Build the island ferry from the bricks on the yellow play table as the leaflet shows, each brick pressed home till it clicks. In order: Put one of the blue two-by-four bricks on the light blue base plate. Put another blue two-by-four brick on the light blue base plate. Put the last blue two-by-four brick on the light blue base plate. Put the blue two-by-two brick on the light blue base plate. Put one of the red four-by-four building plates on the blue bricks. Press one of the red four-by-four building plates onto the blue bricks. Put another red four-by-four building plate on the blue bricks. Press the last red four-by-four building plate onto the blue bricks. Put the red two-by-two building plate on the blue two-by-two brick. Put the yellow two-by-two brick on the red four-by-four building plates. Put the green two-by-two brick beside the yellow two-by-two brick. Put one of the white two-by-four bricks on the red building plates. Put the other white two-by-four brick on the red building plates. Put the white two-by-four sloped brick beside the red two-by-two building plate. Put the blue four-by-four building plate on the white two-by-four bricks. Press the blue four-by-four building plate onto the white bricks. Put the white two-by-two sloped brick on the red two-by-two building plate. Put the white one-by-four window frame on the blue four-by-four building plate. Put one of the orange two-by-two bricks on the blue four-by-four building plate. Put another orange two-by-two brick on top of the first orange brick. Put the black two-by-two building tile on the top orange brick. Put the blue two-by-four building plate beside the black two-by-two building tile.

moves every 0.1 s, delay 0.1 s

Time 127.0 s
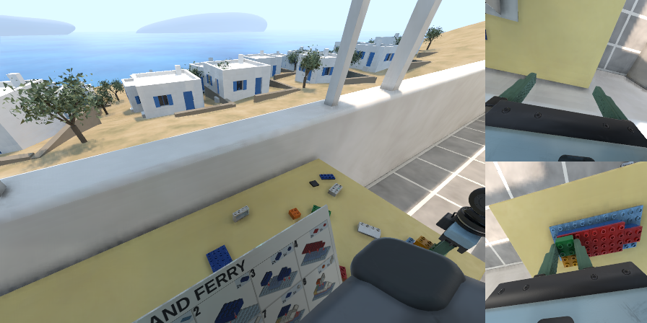C537 R643631314500600500413500450030e643561239 L378545255500600500414500449110e372525186 E469537

hold
R501501499
R501505500
R502509500
R502509500
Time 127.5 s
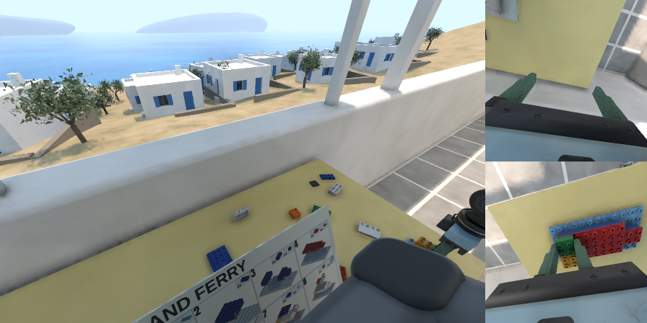C537 R643632314500600500413500450030e643561240 L378546255500600501414500449110e372525187 E469537

hold
hold
R502504500
R502501500500500500510
R501501500500500500509
hold
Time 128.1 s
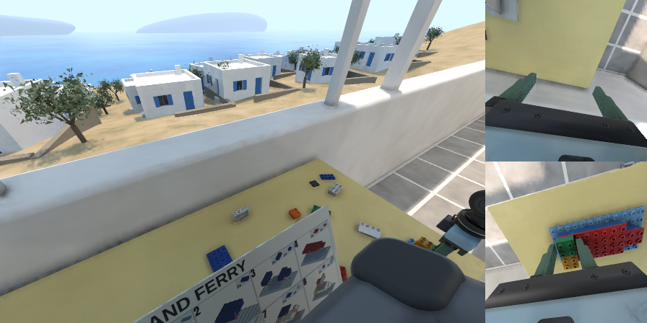C537 R643632314500600500413500450039e643561239 L378545254500600500414500449110e372525186 E469537

hold
R500496500
R500480501
R499466502e501493498
R492470513500499500500e502494511
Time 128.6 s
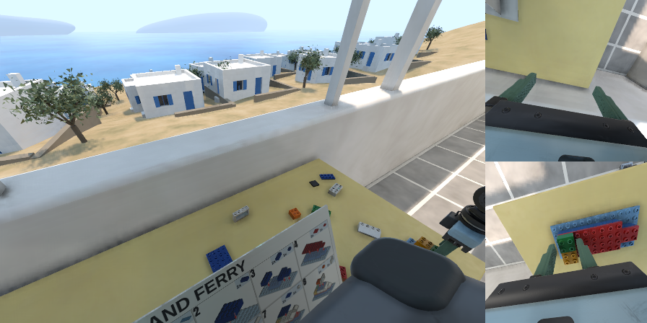C537 R643624314501600500413500450039e643559239 L378545254500600501414500449110e372525186 E469537

R485483526500498500538e502498527
R479496538499497500500e502497538
R475504544500496500500e500496546
R473507546500496500500e496498551
R472506547500496500500e493495551
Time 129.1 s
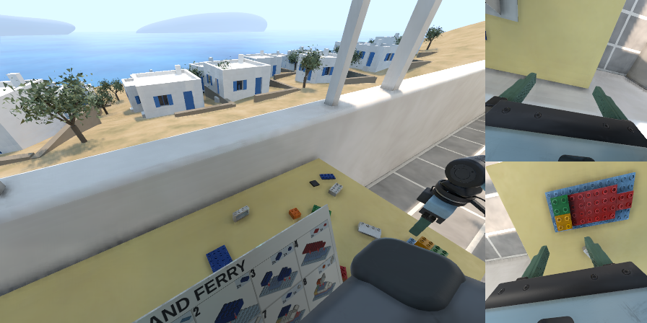C537 R632622334500600499416500445077e644557259 L378545254500600500414500449110e372525186 E469537

R473507546500496500500e490492550
R473508545501496500500
R473506547501496500500
R473507546500496500500
R473507546501496500500
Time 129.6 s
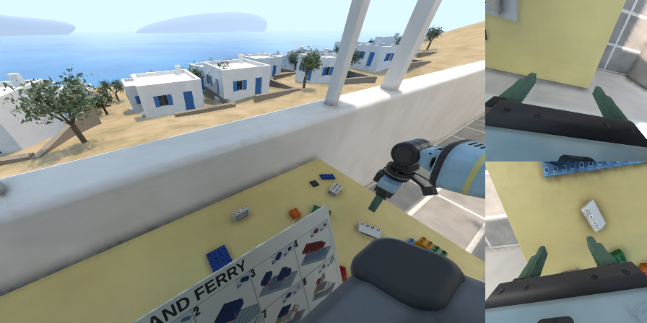C537 R618626359500600499421499439077e635550288 L378545254500600501414500449110e372525186 E469537

R473507546501496500500
R473507546501496500500
R474507545501496500500
R478506537
R483504528501498500500
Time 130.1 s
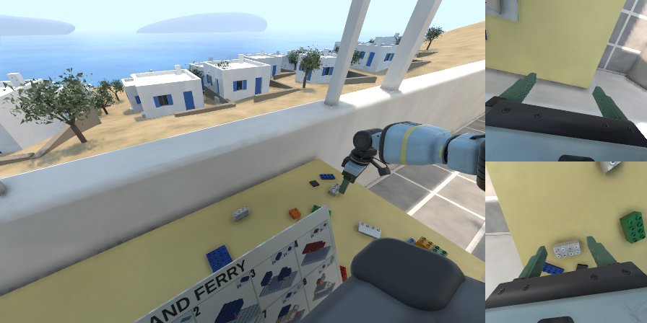C537 R604630383500600499425499434077e615546313 L378545254500600500414500449110e372525186 E469537

R491502515
hold
R500500500500500500500
hold
R500500500
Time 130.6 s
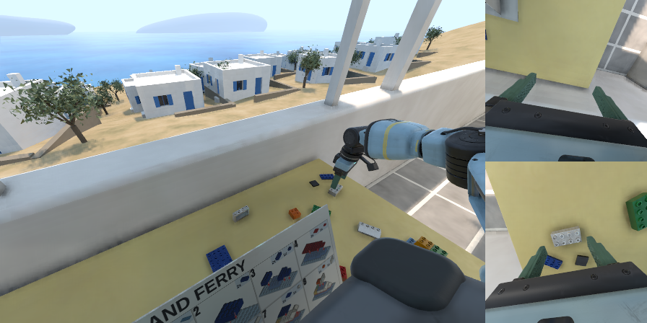C537 R602631387500600500426499433077e611547316 L378545254500600501414500449110e372525186 E469537

R501502500
R501512499
R500522498
R499523499
R499517500
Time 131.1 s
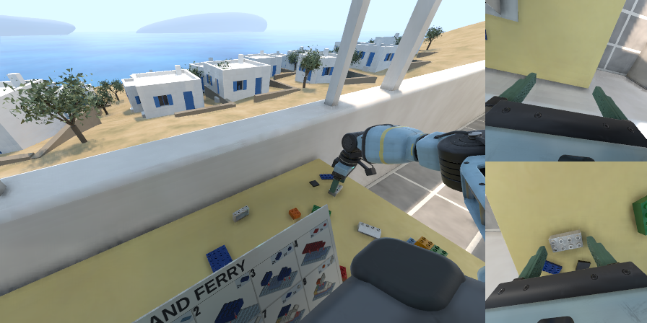C537 R602638386500600499425499433077e609550317 L378545254500600500414500449110e372525186 E469537

R500510500
R501505499
R500502500
hold
hold
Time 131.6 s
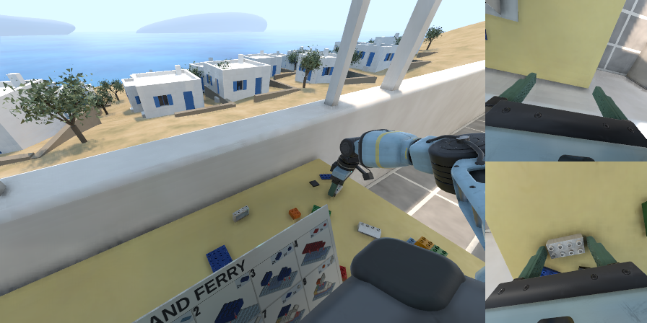C537 R602641386500600500425500433077e608551318 L378545254500600501414500449110e372525186 E469537

R500500500500500500460
R500500500500500500460
R500500500500500500460
R500500500500500500460
R500500500500500500490
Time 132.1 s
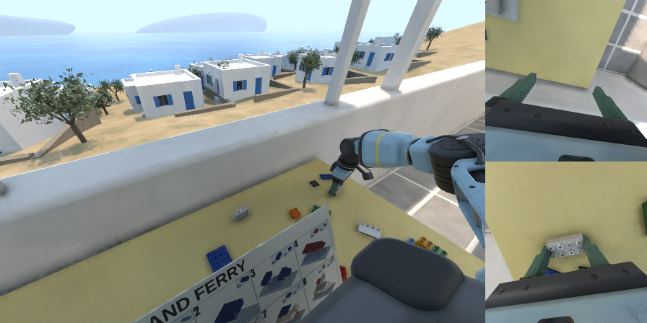C537 R602641386500600500425500433062e608551318 L378545254500600501414500449110e372525186 E469537

R500500500500500500490
R500500500500500500490
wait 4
R499497500e503503497 L500497500
R498490500e506505494 L500490499e501491499
R499482500e507502491 L501480499501500500500e502483499
R500475501501501501500e506498491 L501473499501500501500e502480501
R500474501e503494492 L500474500e502478501
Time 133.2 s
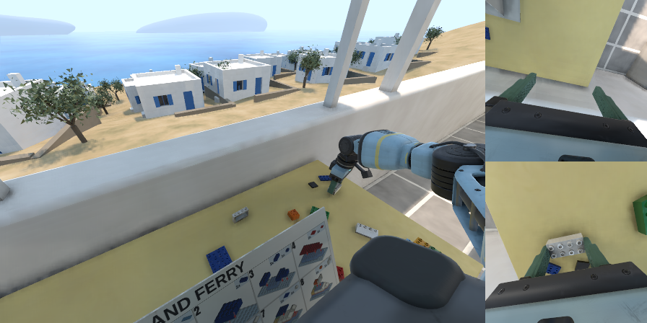C537 R600639388499600501425500434062e610558316 L377543256500600502414500450110e372524188 E469537

R500476500e499491495 L500477500500500500500e503477500
R498479500e496491496 L500479500e503478499
R500482499e494494496 L500482500e503479499
R500491498499500499500e490498497 L499490501499500500500e503482498
R501500497e493505498 L499500502499500499500
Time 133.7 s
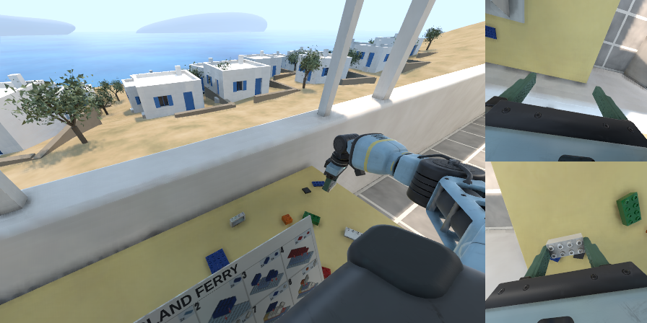C537 R597642394499600501425500434062e604568320 L374546261499600501414500450110e370527193 E469537

R500504498e497507500
Re501504500
R500497501500500500500
hold
hold
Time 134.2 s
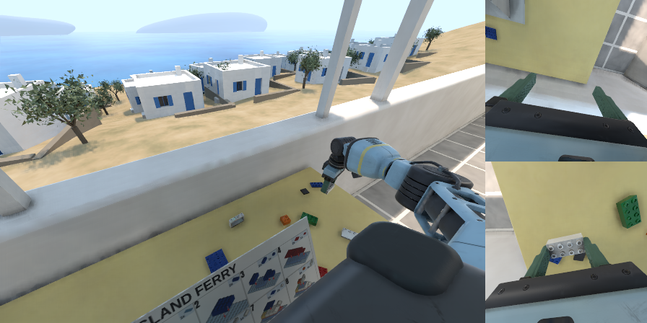C537 R598644394500600500425500434062e603571320 L373548262500600501414501449110e370528193 E469537

B499498499
B498495498
B498492497
B497490497
B496487496
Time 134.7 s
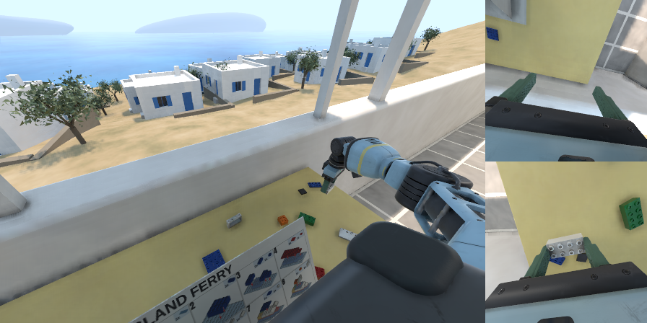C537 R598644394500600500425500434062e603571319 L373548262500600501414501449110e370528193 E469537

B495484494
B494482493
B493479492
R500500500 B492476491
B491474490
